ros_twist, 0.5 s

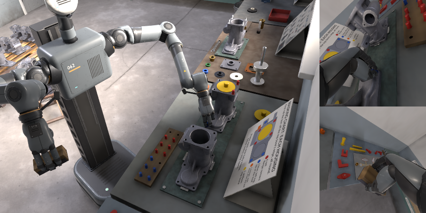R 517 -361 380, 0 -1 -100, 94 -34 0, 42, tips 16 14 124, 26 73 125, 6 73 124, -15 73 120. L 586 338 45, 17 5 -98, -79 60 -11, 2, tips 17 -37 123, 24 -55 125, 6 -56 124, -14 -42 57. Base. Camera 1148 -451 1040, -56 48 -67, 70 71 -7

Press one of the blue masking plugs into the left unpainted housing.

right_twist: {linear: {x: 0.000, y: 0.000, z: 0.000}, angular: {x: 0.00, y: 0.00, z: 0.00}}
right_gripper: {position: 0.027}
right_thumb: {thumb_x: 0.000, thumb_y: 0.000, thumb_z: 0.000}
right_index: {index_x: 0.000, index_y: 0.000, index_z: 0.000}
right_middle: {middle_x: 0.000, middle_y: 0.000, middle_z: 0.000}
right_ring: {ring_x: 0.000, ring_y: 0.000, ring_z: 0.000}
left_twist: {linear: {x: 0.000, y: -0.001, z: -0.032}, angular: {x: 0.00, y: 0.00, z: 0.00}}
left_gripper: {position: 0.000}
left_thumb: {thumb_x: -0.003, thumb_y: -0.001, thumb_z: 0.000}
left_index: {index_x: 0.000, index_y: 0.002, index_z: -0.001}
left_middle: {middle_x: 0.000, middle_y: 0.002, middle_z: -0.002}
left_ring: {ring_x: 0.000, ring_y: -0.003, ring_z: -0.001}
cmd_vel: {linear: {x: 0.000, y: 0.000}, angular: {z: 0.000}}
